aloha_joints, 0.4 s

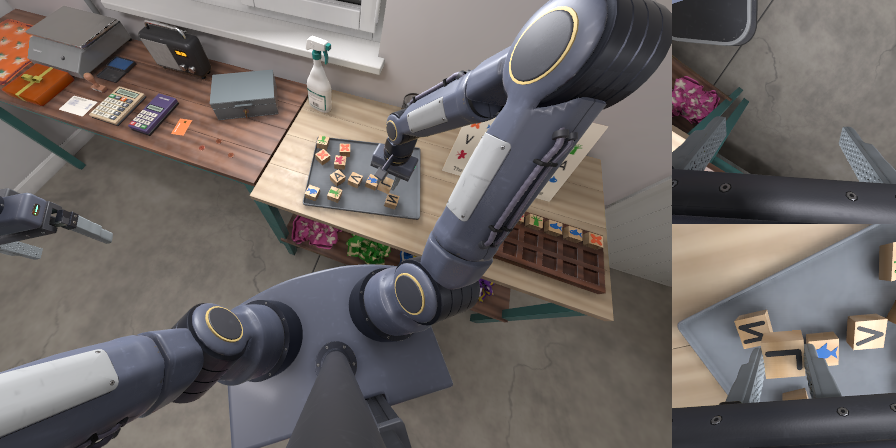R joints -3 26 -14 117 -23 37 52, 393 -266 86, 1 0 -100, 68 74 0, 36. L joints 27 -10 0 105 -18 76 -23, 289 412 294, 0 0 -100, 0 100 0, 110. Torso joints 427. Base. Head -14 66. Camera 30 -14 709, 39 -10 -91, -25 -97 0
[0.463, -0.167, 0.001, 1.828, -0.319, 1.333, -0.409, 1.00, -0.058, 0.446, -0.241, 2.046, -0.410, 0.638, 0.914, 0.33, 0.427, 0.000, 0.000, 0.000, -0.251, 1.150]

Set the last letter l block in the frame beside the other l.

[0.462, -0.166, 0.002, 1.828, -0.320, 1.333, -0.408, 1.00, 0.337, 0.277, -0.181, 2.132, -0.453, 0.613, 0.084, 0.27, 0.427, 0.000, 0.000, 0.000, -0.250, 1.150]
